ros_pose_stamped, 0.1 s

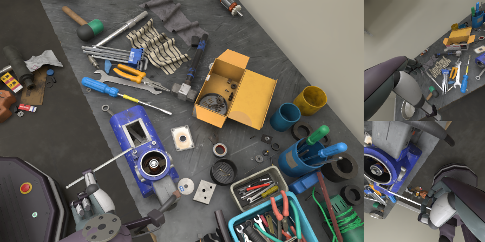R 549 -199 141, 2 100 -9, -12 -9 -99, 0, tips 17 37 121, 17 51 122, 7 38 65, -9 37 58, -23 36 52. L 611 174 333, 0 0 -100, -100 0 0, 114, tips 15 24 137, 21 -109 141, 4 -109 140, -13 -110 136, -28 -111 118. Camera 622 -392 690, 26 33 -91, 87 -49 7
right_pose: {position: {x: 0.5490, y: -0.1991, z: 0.1405}, orientation: {x: -0.736, y: 0.053, z: 0.032, w: 0.674}}
right_gripper: {position: 0.0000}
right_thumb: {thumb_x: 0.0172, thumb_y: 0.0373, thumb_z: 0.1212}
right_index: {index_x: 0.0172, index_y: 0.0508, index_z: 0.1220}
right_middle: {middle_x: 0.0072, middle_y: 0.0380, middle_z: 0.0655}
right_ring: {ring_x: -0.0091, ring_y: 0.0366, ring_z: 0.0578}
right_little: {little_x: -0.0226, little_y: 0.0356, little_z: 0.0525}
left_pose: {position: {x: 0.6111, y: 0.1739, z: 0.3325}, orientation: {x: 0.707, y: -0.707, z: -0.001, w: 0.001}}
left_gripper: {position: 0.1142}
left_thumb: {thumb_x: 0.0150, thumb_y: 0.0244, thumb_z: 0.1374}
left_index: {index_x: 0.0211, index_y: -0.1092, index_z: 0.1406}
left_middle: {middle_x: 0.0040, middle_y: -0.1093, middle_z: 0.1405}
left_ring: {ring_x: -0.0125, ring_y: -0.1100, ring_z: 0.1359}
left_little: {little_x: -0.0281, little_y: -0.1111, little_z: 0.1181}

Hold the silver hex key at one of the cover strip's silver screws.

right_pose: {position: {x: 0.5482, y: -0.1985, z: 0.1409}, orientation: {x: -0.732, y: 0.004, z: -0.025, w: 0.681}}
right_thumb: {thumb_x: 0.0224, thumb_y: 0.0507, thumb_z: 0.1142}
right_index: {index_x: 0.0203, index_y: 0.0381, index_z: 0.1132}
right_middle: {middle_x: 0.0072, middle_y: 0.0381, middle_z: 0.0654}
right_ring: {ring_x: -0.0091, ring_y: 0.0358, ring_z: 0.0584}
right_little: {little_x: -0.0226, little_y: 0.0356, little_z: 0.0524}
left_pose: {position: {x: 0.6109, y: 0.1738, z: 0.3326}, orientation: {x: 0.707, y: -0.707, z: 0.000, w: 0.000}}
